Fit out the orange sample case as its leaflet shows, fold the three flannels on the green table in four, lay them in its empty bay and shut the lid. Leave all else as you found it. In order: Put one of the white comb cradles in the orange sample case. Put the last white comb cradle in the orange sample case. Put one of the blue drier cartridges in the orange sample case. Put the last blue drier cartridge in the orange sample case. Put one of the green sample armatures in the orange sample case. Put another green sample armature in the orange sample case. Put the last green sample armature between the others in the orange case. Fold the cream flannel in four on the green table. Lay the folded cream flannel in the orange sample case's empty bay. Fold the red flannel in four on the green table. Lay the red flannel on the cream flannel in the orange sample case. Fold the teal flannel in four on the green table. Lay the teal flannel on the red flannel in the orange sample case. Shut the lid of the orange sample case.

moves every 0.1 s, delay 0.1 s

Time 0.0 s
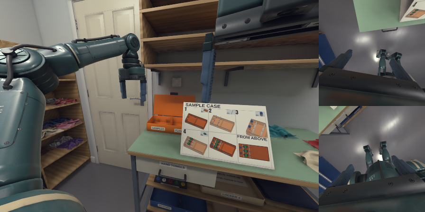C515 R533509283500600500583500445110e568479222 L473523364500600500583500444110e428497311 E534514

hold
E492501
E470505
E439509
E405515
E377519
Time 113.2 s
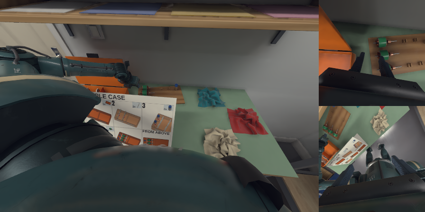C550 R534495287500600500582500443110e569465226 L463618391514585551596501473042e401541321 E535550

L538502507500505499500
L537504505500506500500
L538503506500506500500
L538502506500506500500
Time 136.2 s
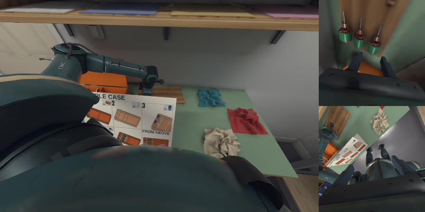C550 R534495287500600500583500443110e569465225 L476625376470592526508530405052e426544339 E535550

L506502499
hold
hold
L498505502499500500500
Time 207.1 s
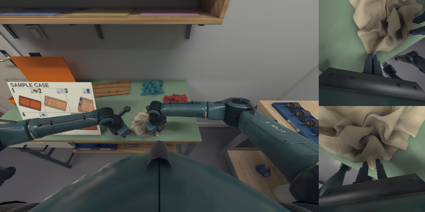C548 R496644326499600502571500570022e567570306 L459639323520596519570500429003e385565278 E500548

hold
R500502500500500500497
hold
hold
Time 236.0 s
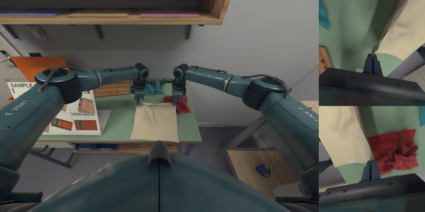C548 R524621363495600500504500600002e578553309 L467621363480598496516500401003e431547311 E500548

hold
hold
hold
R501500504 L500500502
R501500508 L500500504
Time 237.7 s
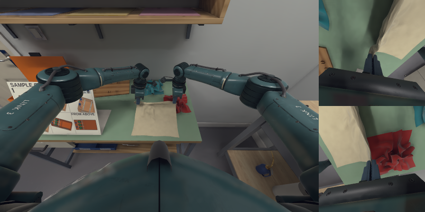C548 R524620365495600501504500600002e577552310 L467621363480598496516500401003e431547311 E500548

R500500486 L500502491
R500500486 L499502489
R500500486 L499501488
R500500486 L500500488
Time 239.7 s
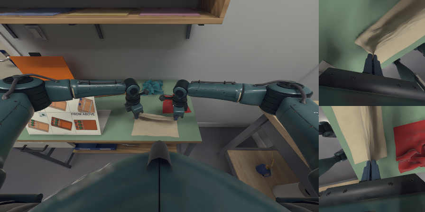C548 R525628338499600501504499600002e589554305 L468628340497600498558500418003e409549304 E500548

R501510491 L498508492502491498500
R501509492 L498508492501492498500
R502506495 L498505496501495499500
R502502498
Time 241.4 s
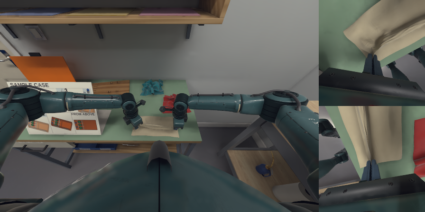C548 R525638330499600501504499600002e591560302 L467638330501600500566499425003e404555300 E500548

R504510497 L495508495
R504507498 L495506497
hold
L496501501
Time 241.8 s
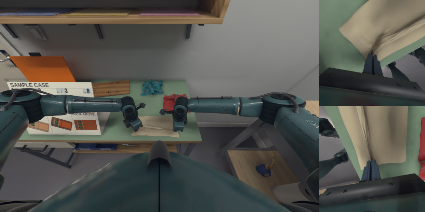C548 R525642329498600501504499600002e591562302 L467641327501600500566499425003e403556299 E500548

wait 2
R503502500 L496501501
R502503500 L497503500
R502504500 L498504500
R502504499500500498511 L499504500501500501510
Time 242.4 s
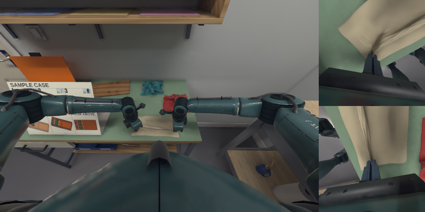C548 R524642329498600501504499600002e590562302 L467642327501600500566499425003e404557299 E500548

R502503497
R501502495500500499516 L500501499500500501509
R500500495 L500500499
R500500495500500500506 L500500498500500500506
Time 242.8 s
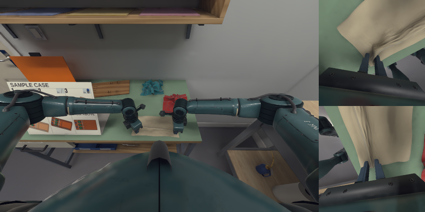C548 R525643328500600501504499600020e591562302 L466643327500600500566500425019e404557299 E500548

R500500495 L499500497
R500500496500500500507 L498500497500500500505
R501501496 L499500497e500497501
R501501496499500500506 L499500497500500500506
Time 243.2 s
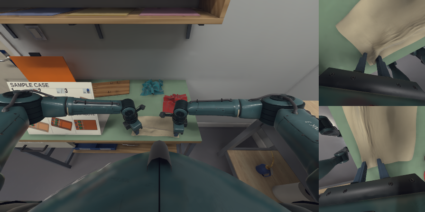C548 R525643326500600501504499600033e591562301 L466643326500600500566500425030e403557299 E500548

R501500496 L499500497
R500500497
R500500498 L499500499
L500500499
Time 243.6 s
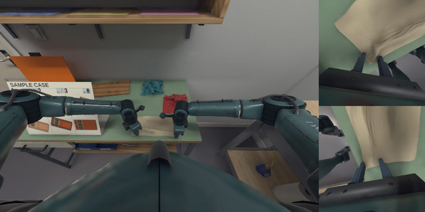C548 R525643324500600500504500600039e592563301 L465643325500600500566500425036e403556299 E500548

hold
hold
R500495500 L500496500
R500490500e502491502 L500491500
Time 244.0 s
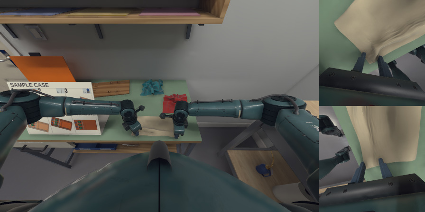C548 R525643324500600500504500600039e592562301 L465643324500600500566500425036e403556299 E500548

R500487500 L500488501
R500488500501501500500 L501489500500501500500
R500489499501507501500 L505492502500507500500
R499490498501514502500 L510495504500513500500
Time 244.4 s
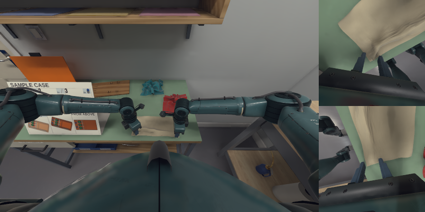C548 R525638324500600501506499600039e593559301 L466639325500600500565500424036e402554299 E500548

R499491497501517503500 L512497506499516500500
R500491496501517503503 L512497506499517500500
R500491496501517503500 L512497506500517500500
R500490496501517503500 L512497505500517500497
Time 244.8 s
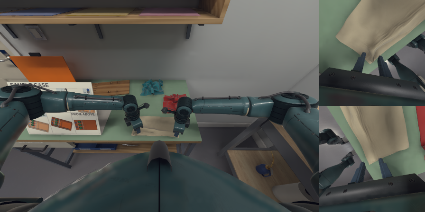C548 R525634323496600503529498596042e597559299 L470637327500600500546499411036e407553302 E500548

R500491497501517503500 L512498505500517500497
R500491497501517503500 L512498506500517500500
R500491497501517503500 L512497506500517500500
R500490497502517503500 L512497506500516500500e513495507
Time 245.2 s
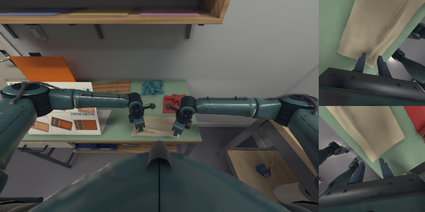C548 R525631322493600505549499587042e599559298 L475636329500600500526500403033e410553303 E500548

R500490497502518503500 L513497506500516500500
R500491496501516503500 L512498505500516500500
R500495498500510502500 L507499503500510500500
hold
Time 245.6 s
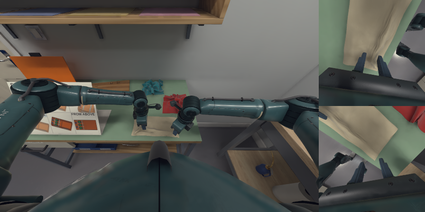C548 R525626320490599510570500571042e602560296 L480635332500600500500500400033e416552306 E500548

hold
R500500500500500500500 L500500500500500500500
hold
L499501500
L495505500
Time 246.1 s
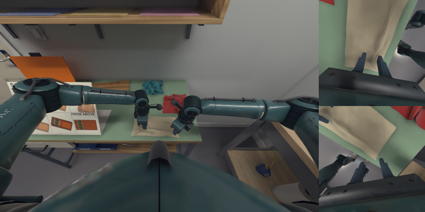C548 R525626320490599510572500570042e602560296 L480635332500600500499500400033e416552306 E500548

L491509501
L490511502
L491511501
L494510500
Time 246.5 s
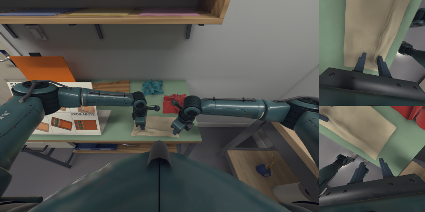C548 R525626320490599510572500570042e602560296 L477639332500600500499500400033e414554305 E500548

L497509500
L500508501
L501508500500500500506
L500505499
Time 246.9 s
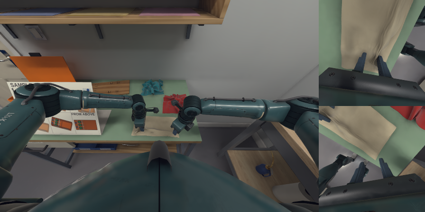C548 R525626320490599510572500570042e602560296 L476643332500600500499500400037e414556305 E500548

L500502497500500500508
L500500496
L500500496500500500506
L500500496
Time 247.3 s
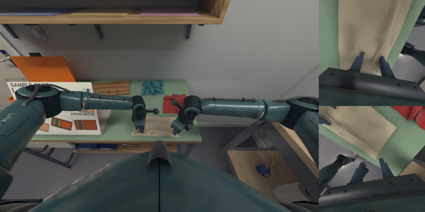C548 R525626320490599510572500570042e602560296 L476643331500600500499500400051e414556305 E500548

L500500496500500500506
L500500497
L500500497
L500496498
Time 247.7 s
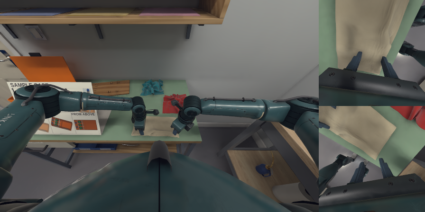C548 R525626320490599510572500570042e602560296 L476643330501600500499500400057e413556304 E500548

L499492499
L500489501
L500490500
L501494500
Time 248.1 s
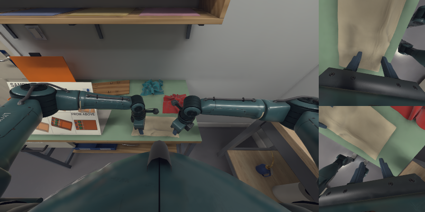C548 R525626320490599510572500570042e602560296 L476639329501600500499500400057e412554304 E500548

L500498500
hold
hold
R496501499500503500500 L503499504500508500500
R493501499501506500500 L507497508499515499497
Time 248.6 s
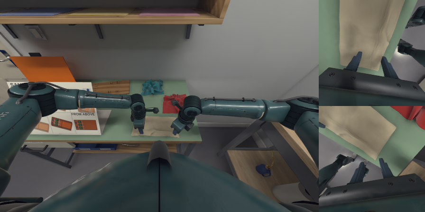C548 R525626320490599510572500570042e602560296 L476639330500600500498500400057e413554305 E500548

R491501499501508500500 L509496510498518498500e509495505
R491501499501508500500e492501505 L508497510498519498500
R491501499500508500500 L507497509499519498500
R492501499500508501503 L508497509499519498500
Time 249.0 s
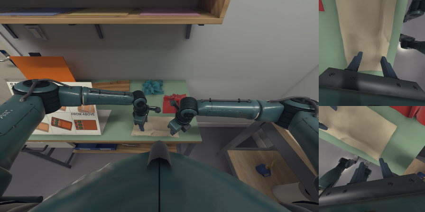C548 R521627320491599512579499561042e598561298 L479638334502600497472498404054e416553306 E500548

R492502499500508501500 L508497509499518498500
R491501499501508500500 L508496510498518498497
R491501499501508500500 L507496510498519498500
R491501498501508500500 L508497509499519498500
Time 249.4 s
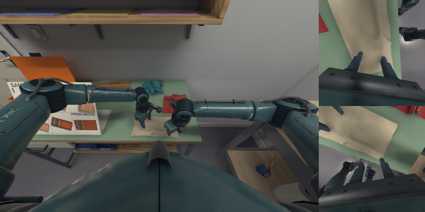C548 R518628319492599514586500552045e595563299 L483636338505600495448498415051e420553308 E500548

R492502498500508500500 L508497509499519499500
R491502499500508500500 L508497509498519499500
R491501499501508501500 L508496510498519498500
R492501499501508501500 L507497509499518498497
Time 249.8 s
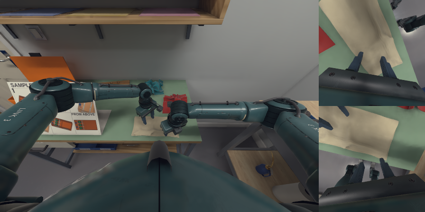C548 R515628319494599515590500543045e592565300 L485635341505600492429498430051e424554309 E500548

R492501498500508500500 L507497509499518498500
R491501499500508500500 L508497509498518498496
R491501499501508500500 L508496510498519498500
R491502499501508500500 L507497509499519498500
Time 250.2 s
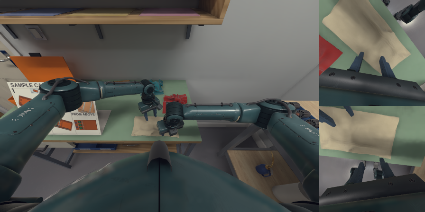C548 R511629318495599516595500532045e588567301 L489634345505599488413499451047e429555310 E500548

R488504501500509500500 L508501506500517499500e514499502
R485507504499511500500 L508504504500516500500
R483509505498512500500 L509505503500516500500
R483509506498512500500e479505504 L509506503500516500500
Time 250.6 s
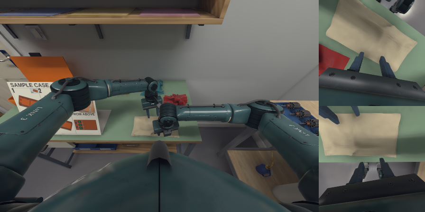C548 R505631319498599516599500516045e580571302 L492634349503599486402500478047e437555311 E500548

R482508506499512500500 L509506503500516500500
R483509506499511500500 L508506503500515500500
R485513509499507500500 L505507502500509500500
R488515512 L502508500500504500500
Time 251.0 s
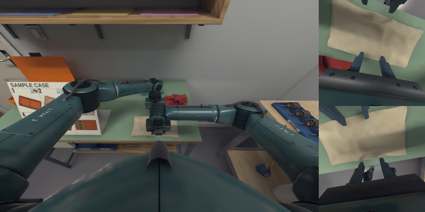C548 R498635321500599514600500500045e571573303 L496636350500599486400500500047e444557310 E500548

R493510509 L500506500
hold
hold
hold
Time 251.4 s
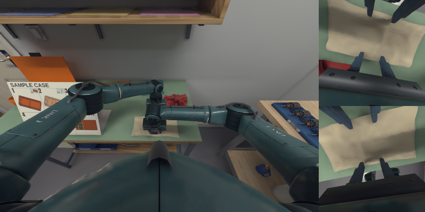C548 R496638324500599514600500499045e569574303 L496638350500599486400500501047e444558310 E500548

R500503500 L500503501
R500506501 L500505501
R500507501 L500507501
R501507501 L500506501
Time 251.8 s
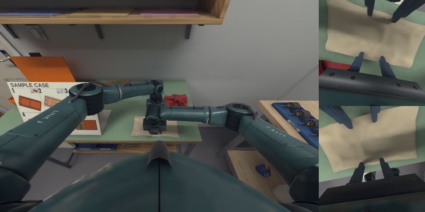C548 R496639324500599514600500499045e568575303 L496639350500599486400500501047e445559310 E500548

R500507501 L500507501
R500507502 L501507500
R500507502 L501507500
R501506501 L500506501
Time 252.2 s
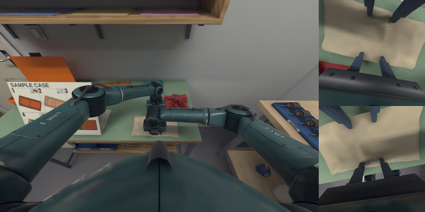C548 R496643325500599514600500499045e568576302 L496642350500599486400500501047e446561309 E500548

R500504500
hold
L500502500
hold
R500502500500500500496 L500502500500500500495
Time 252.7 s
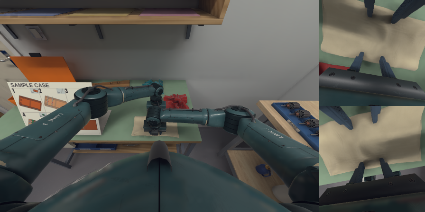C548 R496644326500599514600500499045e568576302 L496643351500599486400500501047e447562309 E500548

hold
L499501500
R501502500500500500497
hold
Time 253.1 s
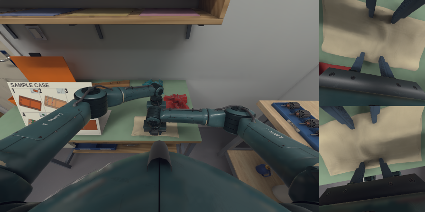C548 R496643325500599515600500499039e568576302 L497643351500599486400501502042e447562309 E500548

hold
R501502500499501500497 L499501500500499500496
hold
L499501501500500501497
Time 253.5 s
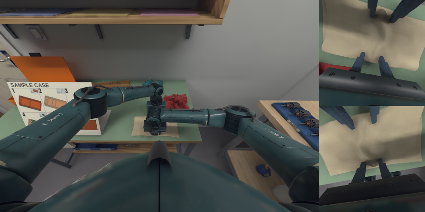C548 R496643325500599514600501499036e568577302 L496643351501599487400501501038e446562309 E500548

hold
hold
hold
R500502500500500499496 L499501500500500500497
